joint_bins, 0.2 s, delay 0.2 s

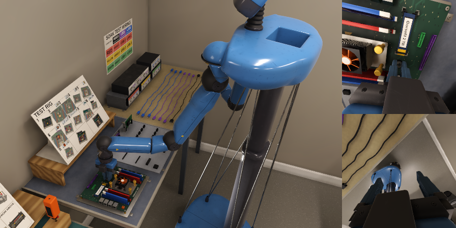R joints 35 0 114 0 -113 -18, 359 -411 95, 0 0 -100, -29 -96 0, 94. L joints 40 20 76 0 -96 64, 448 523 36, 0 0 -100, 97 24 0, 13. Torso joints 831. Base. Camera -344 1247 1178, 42 -70 -58, -83 -55 5

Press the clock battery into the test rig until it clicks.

127 128 128 128 128 129 255 128 129 121 128 133 128 35 128 128 128 128
